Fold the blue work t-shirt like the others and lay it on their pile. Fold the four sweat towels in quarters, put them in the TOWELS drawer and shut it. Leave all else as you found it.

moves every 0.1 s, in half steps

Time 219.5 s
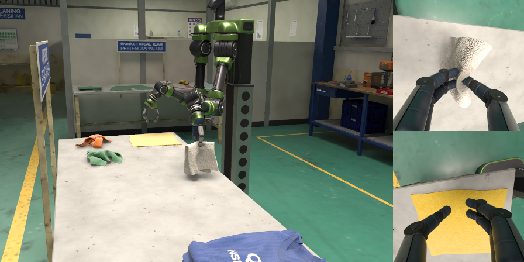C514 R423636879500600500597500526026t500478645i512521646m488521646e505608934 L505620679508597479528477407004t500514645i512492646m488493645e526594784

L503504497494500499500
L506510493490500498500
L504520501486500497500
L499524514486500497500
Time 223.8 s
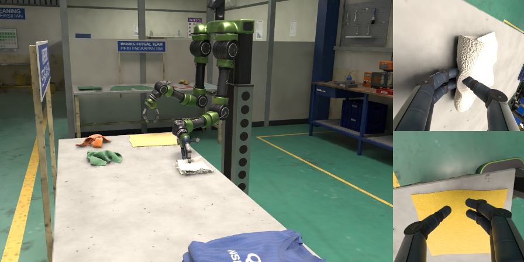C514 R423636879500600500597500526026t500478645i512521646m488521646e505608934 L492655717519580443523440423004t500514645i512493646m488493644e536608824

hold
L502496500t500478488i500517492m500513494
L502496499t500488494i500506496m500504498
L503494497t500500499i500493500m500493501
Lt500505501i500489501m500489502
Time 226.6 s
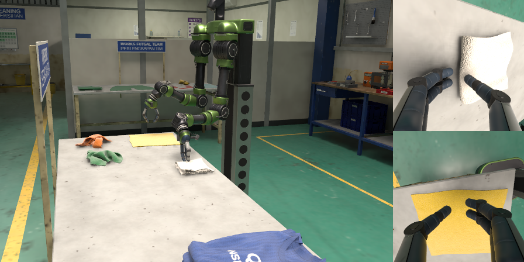C514 R423636879500600500597500526026t500478645i512521646m488521646e505608934 L489654724513592462527460412021t500519646i512482646m488482646e537608824

L494494523515500506500
L494492523515500506500
L492492523515500506500
L492492523516502504500
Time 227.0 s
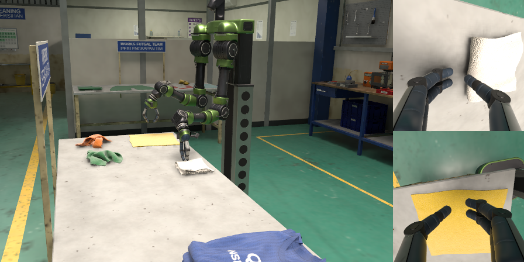C514 R423636879500600500597500526026t500478645i512521646m488521646e505608934 L488653728510595470528469409021t500519646i512482646m488482646e537608824

L492490523516502504500
L494486523514502503500
L494482523513502505500
L493476521511502505500
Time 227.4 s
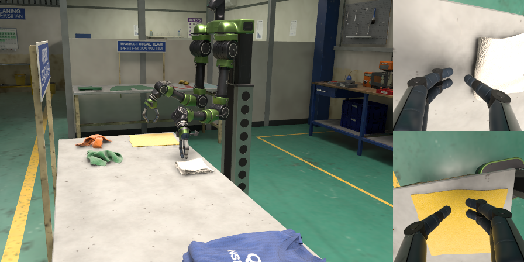C514 R423636879500600500597500526026t500478645i512521646m488521646e505608934 L487651732507597478527477407021t500519646i512482646m488482646e537608824

L493474521512504503500
L491470520512504503500
L491470520512504503500
L491468518510502502500
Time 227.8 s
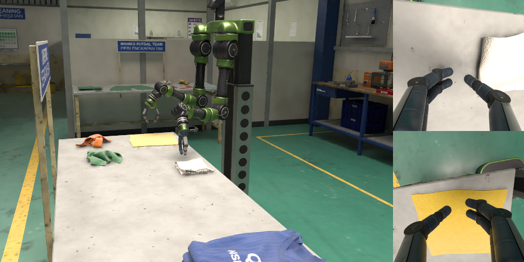C514 R423636879500600500597500526026t500478645i512521646m488521646e505608934 L485646736505599485526484405021t500519646i512482646m488482646e536608823

L494470517510502502500
L495470513508502502500
L495474513508502502500
L496478509
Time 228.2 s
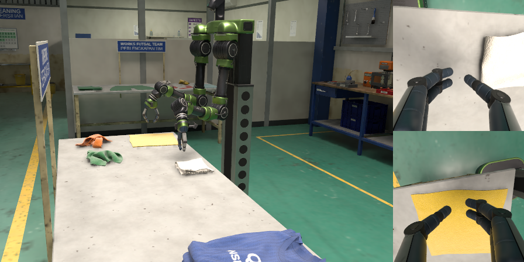C514 R423636879500600500597500526026t500478645i512521646m488521646e505608934 L483642738504599490525489404021t500519646i512482646m488482646e535607822

L498482510504502501500
L499488506
hold
hold
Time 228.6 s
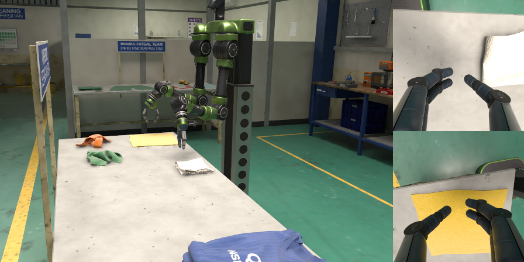C514 R423636879500600500597500526026t500478645i512521646m488521646e505608934 L483639739503600492524491403021t500519646i512482646m488482646e534607822

hold
L511498497500500506500
L521498491499498512500
L535498484497498520500
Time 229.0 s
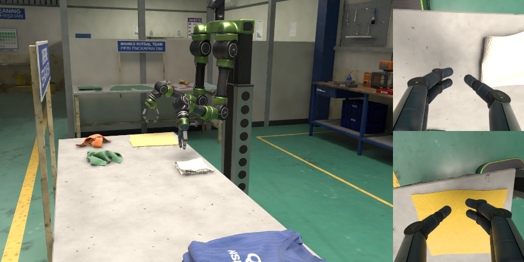C514 R423636879500600500597500526026t500478645i512521646m488521646e505608934 L485639738499600492525492403021t500519646i512482646m488482646e535607822

L543498478496498526500
L553498470496498532500
L558500465496498534500
L562500460495498536500
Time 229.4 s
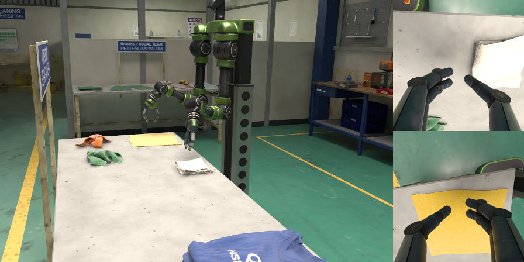C514 R423636879500600500597500526026t500478645i512521646m488521646e505608934 L493640732481598490527495404021t500519646i512482646m488482646e541608826

L562500458495496538500
L563500456494496540500
L563500454492496539500
L564504450491498537500
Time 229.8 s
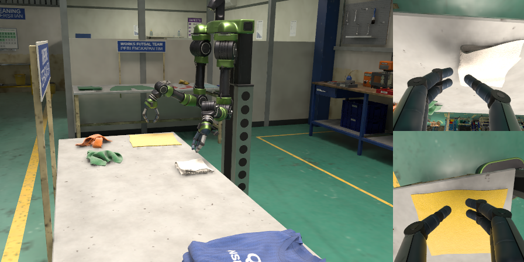C514 R423636879500600500597500526026t500478645i512521646m488521646e505608934 L503640724459590486529499404021t500519646i512482646m488482646e543608830

L562508450489498536500
L561514447489496536500
L559518445489496536500
L557520446489496534500
